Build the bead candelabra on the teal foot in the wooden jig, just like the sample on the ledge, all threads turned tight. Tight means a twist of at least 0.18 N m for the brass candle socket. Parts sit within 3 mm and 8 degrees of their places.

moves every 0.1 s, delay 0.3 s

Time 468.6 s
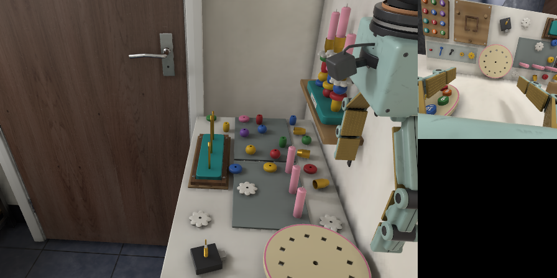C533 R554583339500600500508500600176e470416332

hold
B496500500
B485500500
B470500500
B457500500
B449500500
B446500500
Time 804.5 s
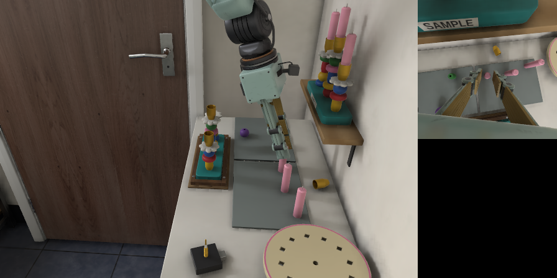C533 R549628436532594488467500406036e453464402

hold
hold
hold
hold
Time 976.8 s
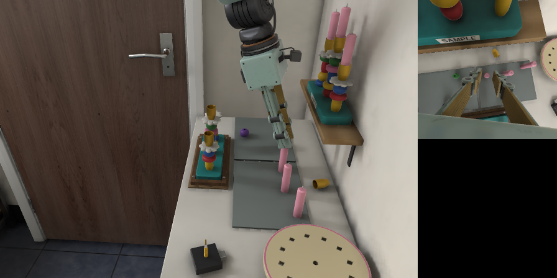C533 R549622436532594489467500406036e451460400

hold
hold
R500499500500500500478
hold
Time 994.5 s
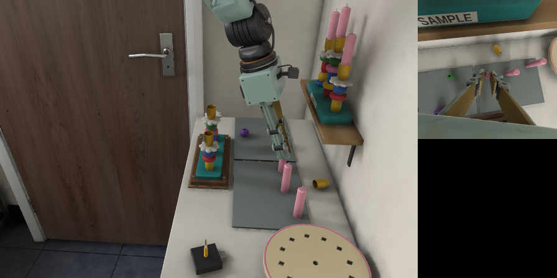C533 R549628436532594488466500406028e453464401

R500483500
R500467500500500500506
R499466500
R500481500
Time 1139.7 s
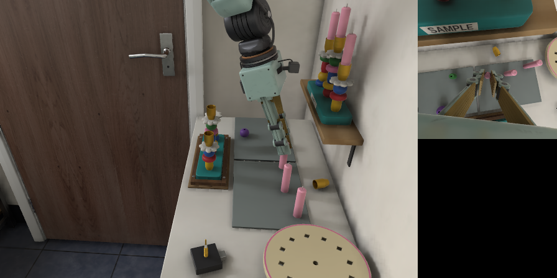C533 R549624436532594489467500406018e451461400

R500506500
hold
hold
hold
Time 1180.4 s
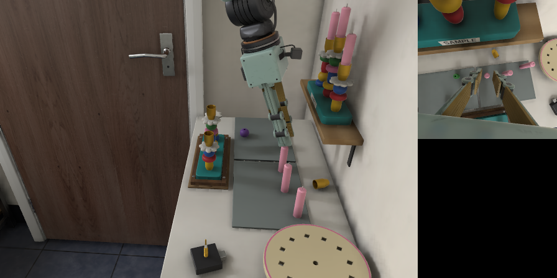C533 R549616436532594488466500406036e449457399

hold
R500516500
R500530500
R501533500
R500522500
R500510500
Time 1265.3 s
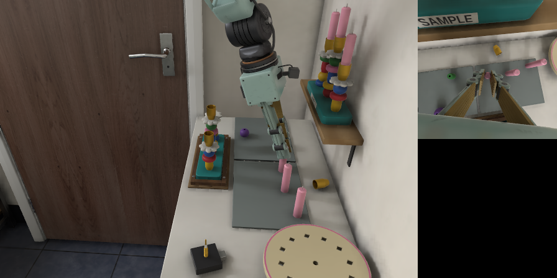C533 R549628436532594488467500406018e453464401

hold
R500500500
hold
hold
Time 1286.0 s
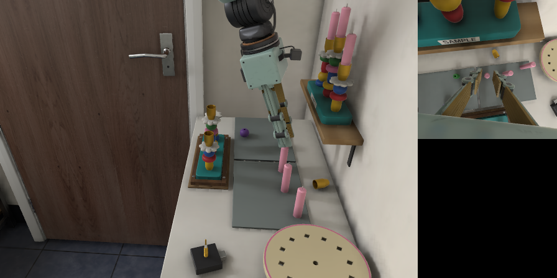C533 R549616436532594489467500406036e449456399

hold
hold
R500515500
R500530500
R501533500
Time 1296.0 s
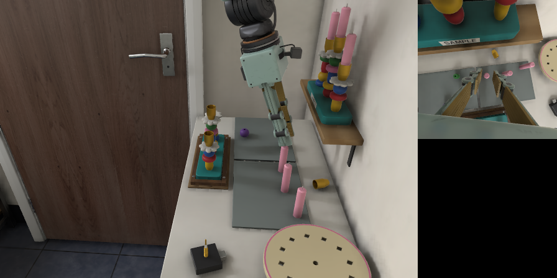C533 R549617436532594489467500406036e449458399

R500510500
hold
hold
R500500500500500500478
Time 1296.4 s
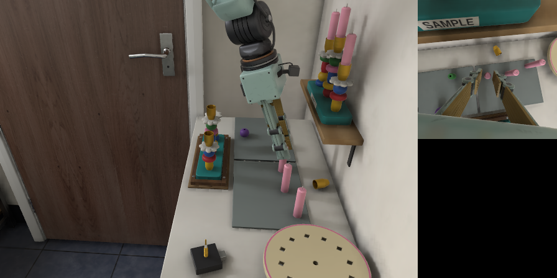C533 R550628436532594488467500406036e453464402

hold
hold
hold
hold
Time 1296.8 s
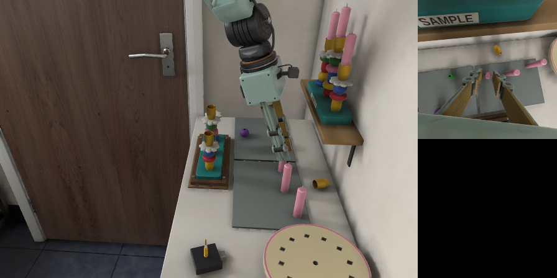C533 R550628436532594488467500406021e453464402

hold
R500490500500500500493
R500484500500500500504
R499490500
R500505500
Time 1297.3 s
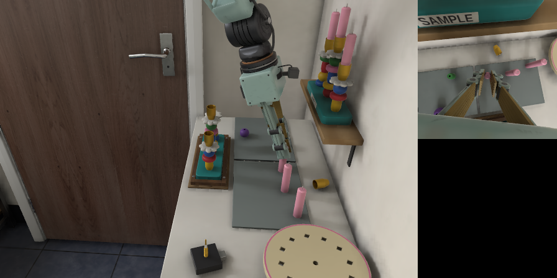C533 R550627436533594488467500406019e452463401

R501512500500500500500
R500510500
R500506500
hold
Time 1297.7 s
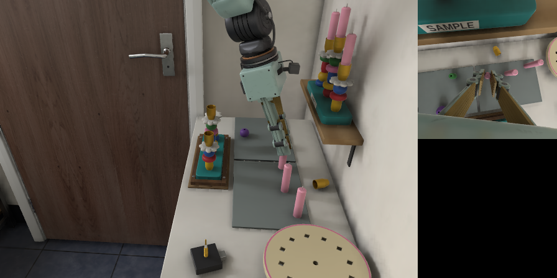C533 R549626436532594488467500406018e452463401

hold
R500500500500500500511
hold
hold
hold
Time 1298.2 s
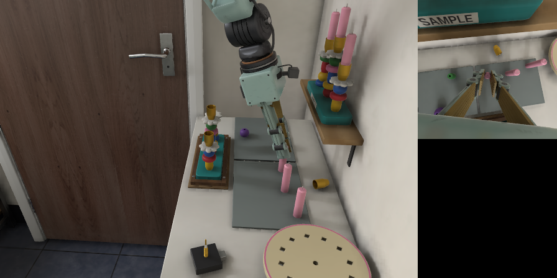C533 R549628436532594489467500406018e453464401

hold
hold
R500483500
R500468500500500500506
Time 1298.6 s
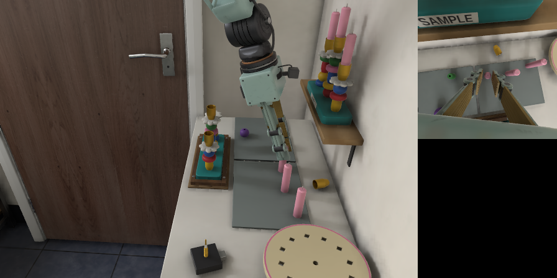C533 R549628436532594489467500406030e453464401

R499466499
R500480500
R500493500
R500497500
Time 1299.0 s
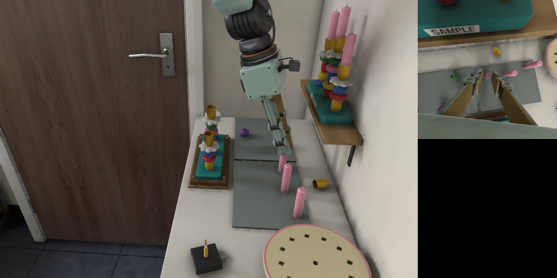C533 R549619436533594489467500406035e449457399

hold
R500500500
hold
hold
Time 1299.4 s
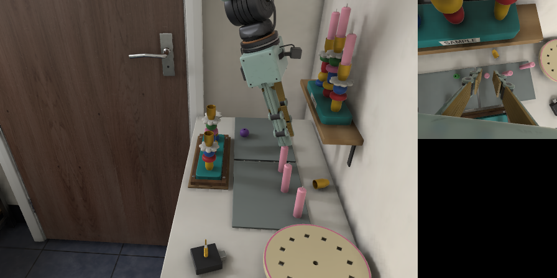C533 R549616436532594489467500406036e449456399

R500515500
R500530500
R501533500
R500522500
R500510500
hold
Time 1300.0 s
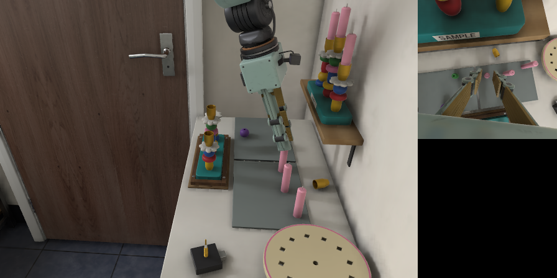C533 R549625436532594488467499406036e452462401

hold
R500499500500500500478
hold
hold
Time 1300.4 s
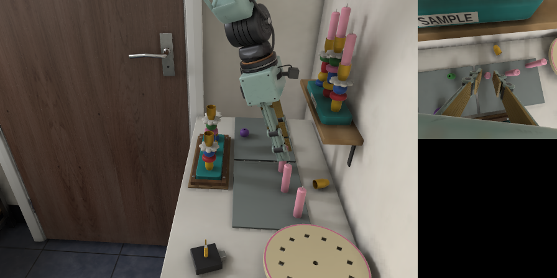C533 R549628436532594489467500406036e453464401

hold
hold
hold
hold
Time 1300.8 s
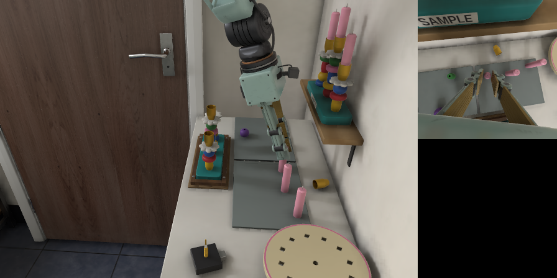C533 R549628436532594488467500406019e453464401

R500500500500500500493
R500500500500500500504
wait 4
R500491500
R500484500
R499490500
R500504500
R501511500
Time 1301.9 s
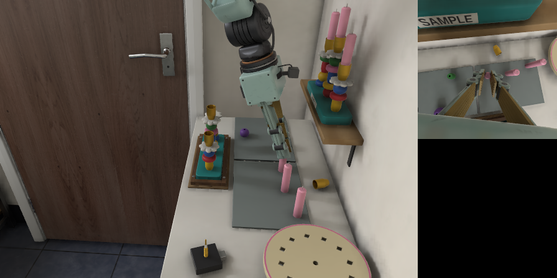C533 R550626436533594488467500406018e452462401

R501509500
R500506500
R500503500
hold
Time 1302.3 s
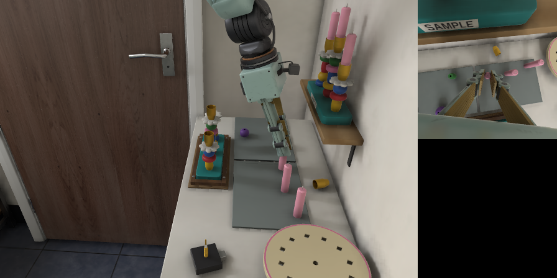C533 R550627436532594488467500406018e452463401

hold
R500500500500500500511
hold
hold
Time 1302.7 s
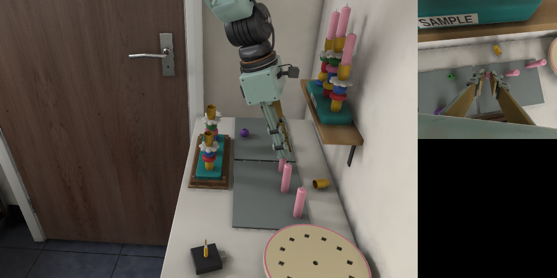C533 R550628436532594488467500406018e453464401

hold
hold
hold
hold
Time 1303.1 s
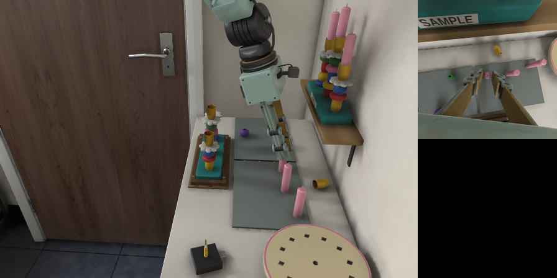C533 R550628436532594488467500406030e453464401

hold
R500484500
R500468500500500500506
R499467500
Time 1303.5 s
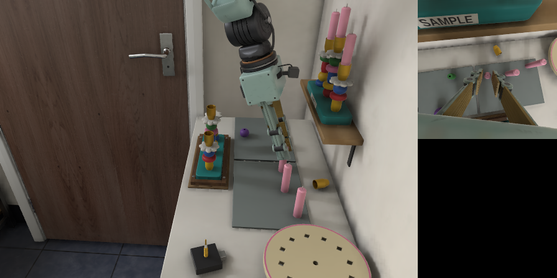C533 R550628436532594488467500406030e453464401

R499481500
R500494500
R500497500
hold
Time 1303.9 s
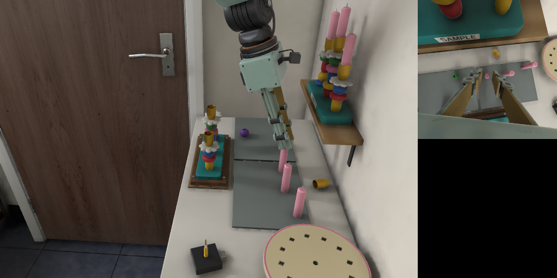C533 R549617436533594489467500406036e449457399

R500500500
hold
hold
hold
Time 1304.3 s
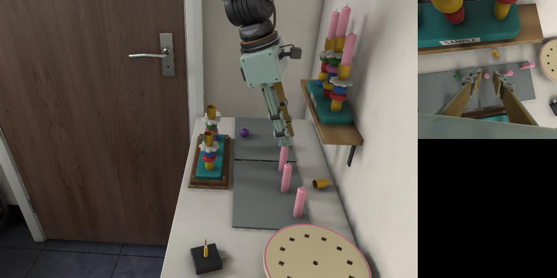C533 R549616436532594488467500406036e449456399

R500516500
R501530500
R501533500
R500522500
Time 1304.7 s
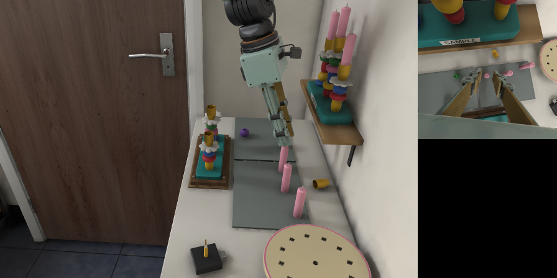C533 R549620436532594488467500406036e449458399

R500510500
hold
hold
R500499500501500500478
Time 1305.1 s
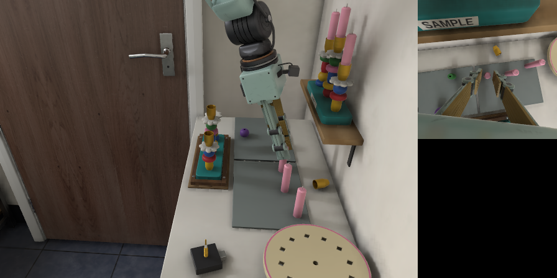C533 R550628436532594488467500406036e453464402

hold
hold
hold
hold
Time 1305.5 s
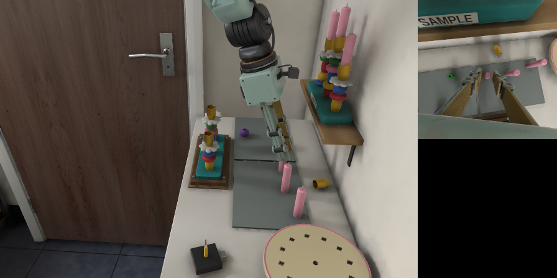C533 R550628436532594489467500406029e453464401

hold
R500500500500500500493
R500500500500500500504
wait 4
R500491500
R500484500
R499490500
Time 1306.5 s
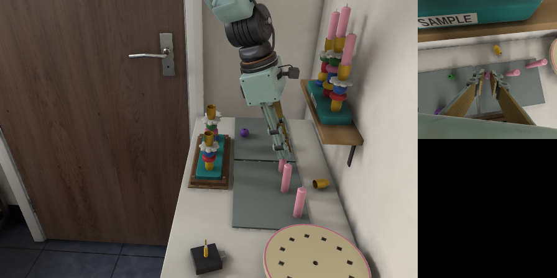C533 R550628436532594489467500406018e453464401

R500504500
R501512500
R500510500
R500506500
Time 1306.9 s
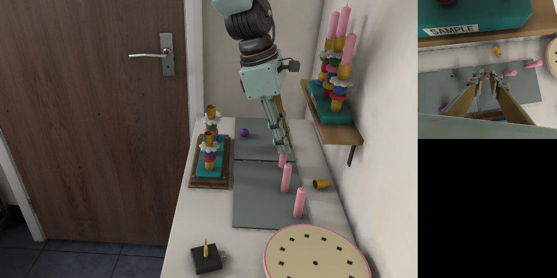C533 R550626436532594489467500406018e452462400

hold
hold
R500500500500500500511
hold
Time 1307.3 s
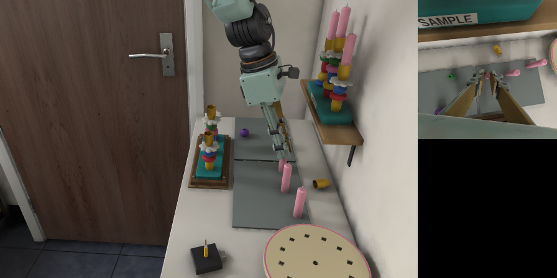C533 R550628436532594489467500406018e453464401

hold
hold
hold
hold
hold
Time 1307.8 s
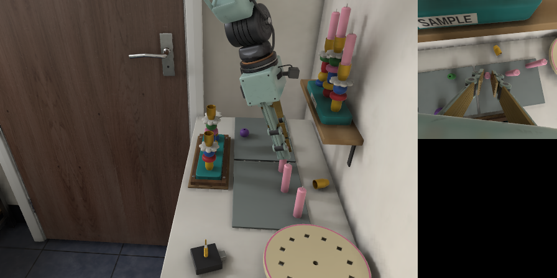C533 R550628436532594489467500406030e453464401

hold
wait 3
R500483500
R499467500500500500506
R498466500
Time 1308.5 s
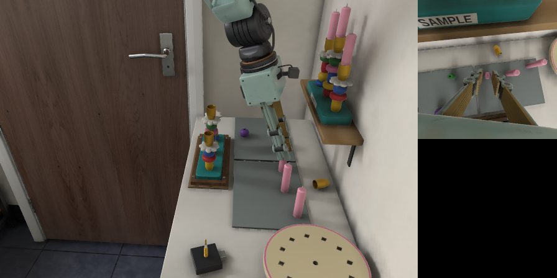C533 R550628436532594489467500406030e453464401

R500481500
R500494500499500501500
R500497499
hold
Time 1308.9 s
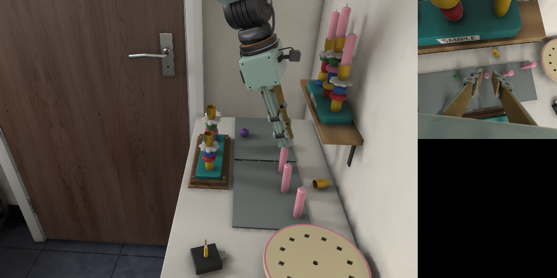C533 R549617436533594489467501406036e449456399

hold
hold
hold
R500515501
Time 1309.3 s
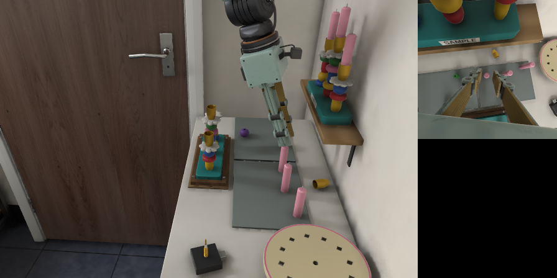C533 R549616436532594489467500406036e449456399

R500529501
R501533501
R500523500
R500510500
R500504500
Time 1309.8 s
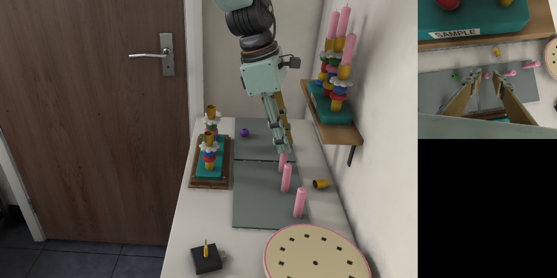C533 R549625436532594488467499406036e452462401

hold
R500500500500500500478
hold
hold
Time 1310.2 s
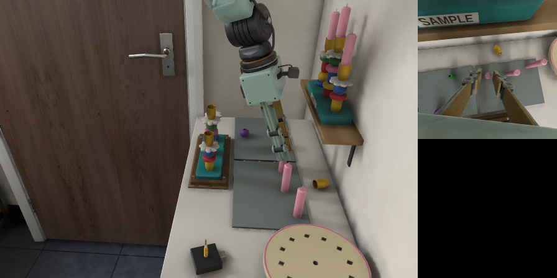C533 R550628436532594489467500406036e453464401

hold
hold
hold
hold
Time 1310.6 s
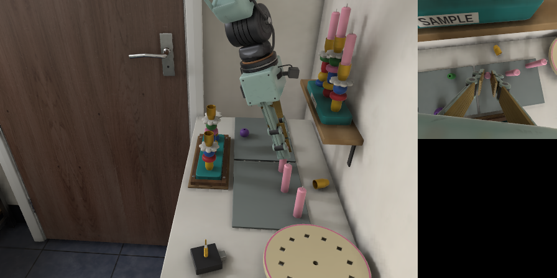C533 R550628436532594488467500406018e453464401

R500500500500500500493
R500500500500500500504
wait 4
R500491500
R500484500
R499489499
R500504499
R501512500
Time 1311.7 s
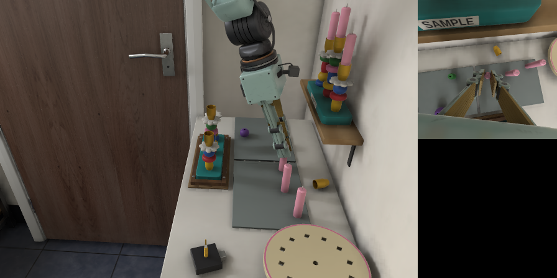C533 R549624436532594489467500406018e452462401

R500510500
R500506500
hold
hold
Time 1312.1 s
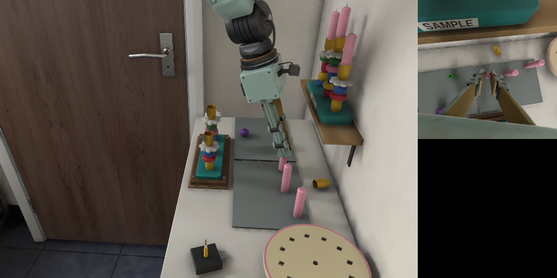C533 R549627436532594488467499406018e453464401

hold
R500500500500500500511
hold
hold
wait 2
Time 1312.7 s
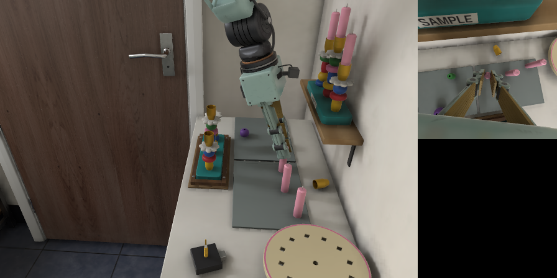C533 R550628436532594488467500406019e453464401

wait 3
R499483500
R499468500500500500506
R499466500
R501481500
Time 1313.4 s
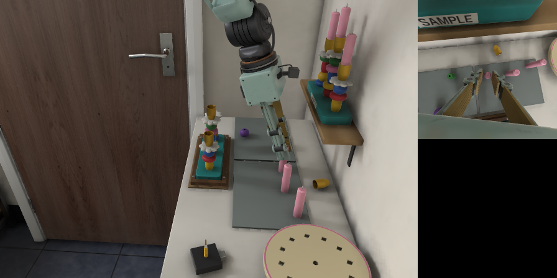C533 R549628436532594488467500406030e452462401

R500493500
hold
hold
hold
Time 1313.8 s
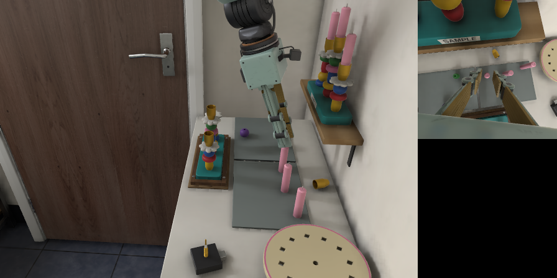C533 R549616436532594489467500406036e449456399

hold
hold
R501515500
R501530500
R501533500
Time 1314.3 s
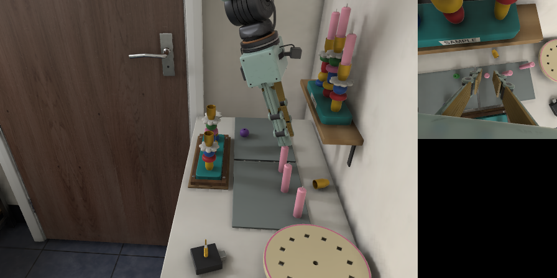C533 R549616436532594488467500406036e449456399

R500522500
R500510500
hold
hold
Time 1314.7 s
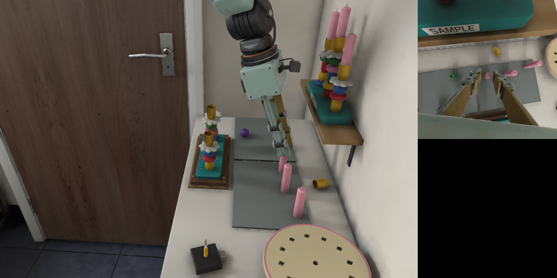C533 R550626436532594488467499406036e452463401

R500499500501500500478
hold
hold
hold
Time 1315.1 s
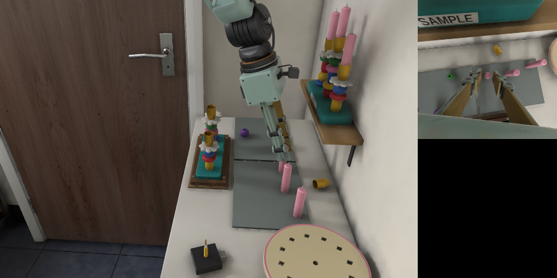C533 R550628436532594489467500406036e453464401

hold
hold
hold
R500500500500500500493
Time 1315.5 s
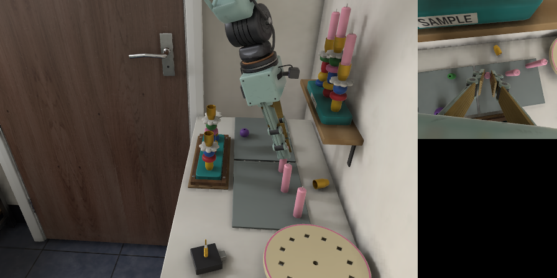C533 R550628436532594489467500406019e453464401

R500500500500500500504
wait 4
R500491500
R500484500
R499490500
R500504500
R500511500
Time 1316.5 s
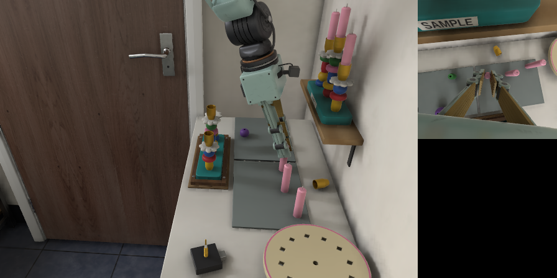C533 R550624436533594489467501406019e452462400

R500510500
R500506500
hold
hold
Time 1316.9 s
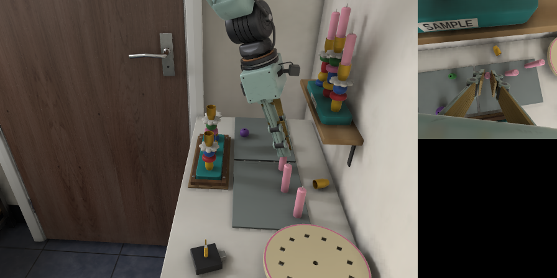C533 R549627436532594489467500406019e453463401

hold
R500501500500500500511
hold
hold
hold
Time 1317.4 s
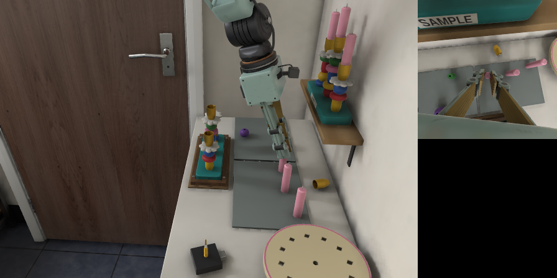C533 R549628436532594489467500406019e453464401

hold
hold
hold
hold
